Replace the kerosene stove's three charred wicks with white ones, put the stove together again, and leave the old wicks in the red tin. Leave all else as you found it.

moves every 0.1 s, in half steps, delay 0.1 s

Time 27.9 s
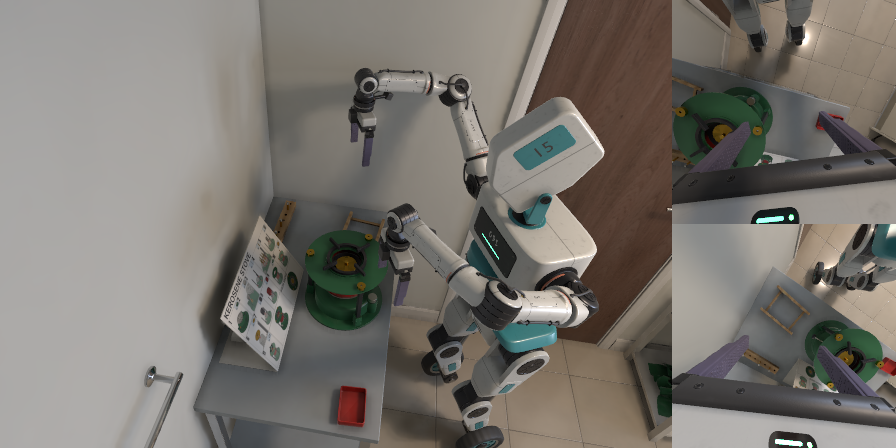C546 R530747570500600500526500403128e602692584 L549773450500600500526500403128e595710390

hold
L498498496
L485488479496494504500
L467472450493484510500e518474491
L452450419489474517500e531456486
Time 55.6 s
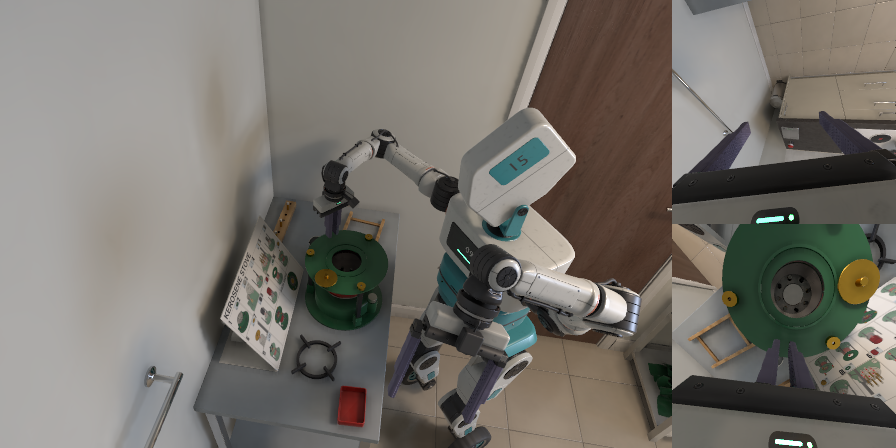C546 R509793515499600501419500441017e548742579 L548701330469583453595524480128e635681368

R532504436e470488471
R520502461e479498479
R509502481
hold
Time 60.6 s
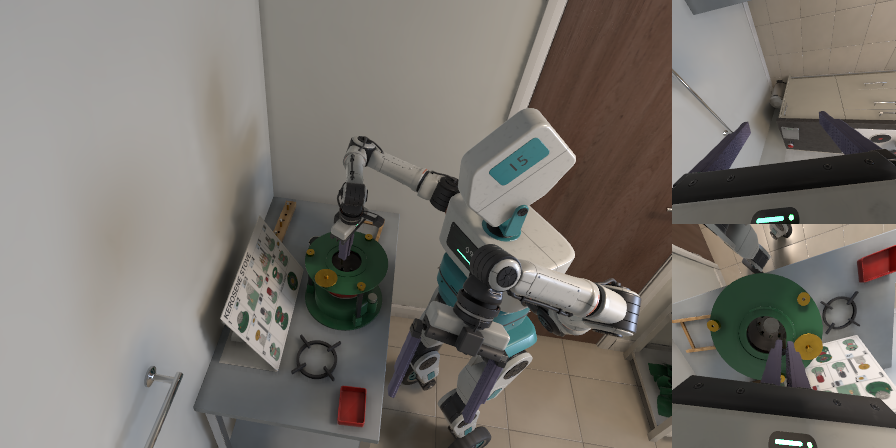C546 R518783482495600504444501417009e529733554 L548701330469583453595524480128e635681368

R511500388491508491500
R513500389489508490500
R513500389489508490500e483494414
R511500388489508490500e488494415
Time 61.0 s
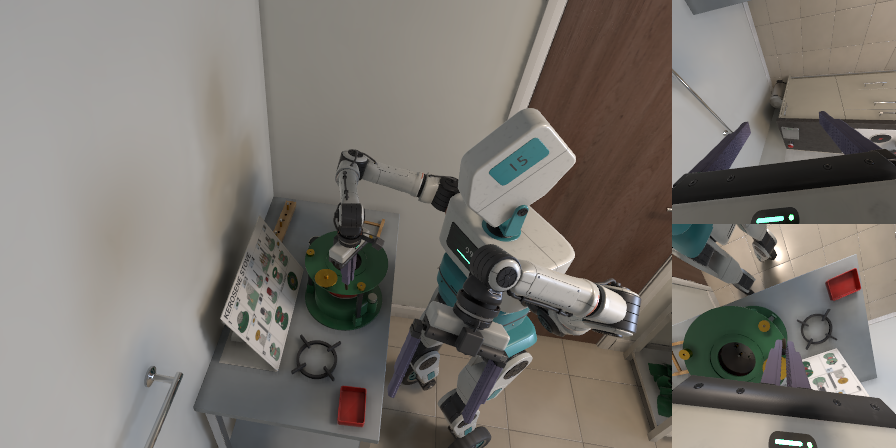C546 R520783457503600498439500421009e522732534 L548701330469583453595524480128e635681368

R511500388489508490500e493498412
R513504389489508490500e498502417
R510510390489508490500
R510518390489510490500
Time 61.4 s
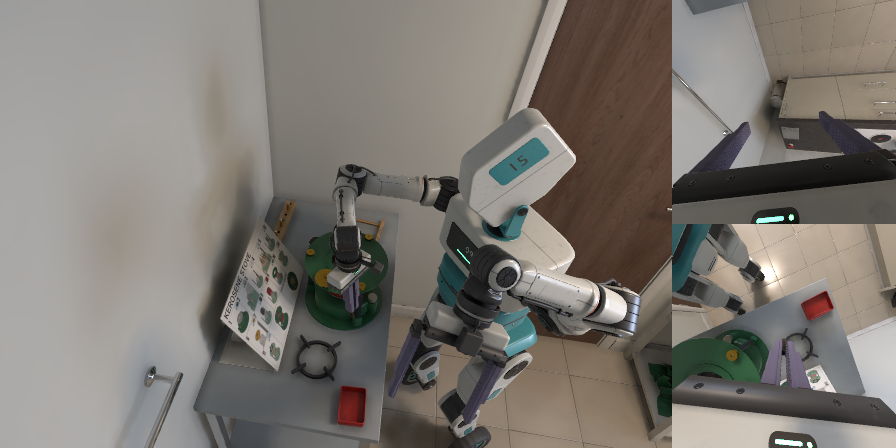C546 R523783433511599491435501424009e520731515 L548701330469583453595524480128e635681368

R510530392487510490500
R510542396485510490500
R506556406484512487500
R505568416484512487500
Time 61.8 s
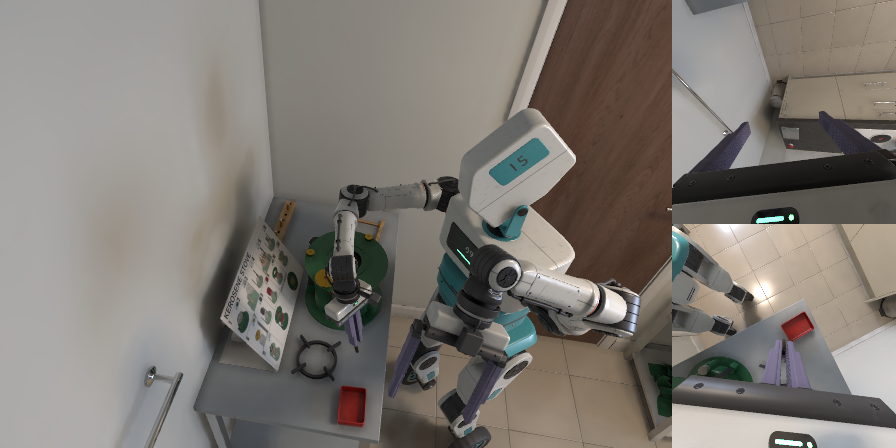C546 R526790410519597482429501429009e522736497 L548701330469583453595524480128e635681368

R505582428485512490500e509548467
R505592440487510492500
R502600458487508492500
R500604472491508495500
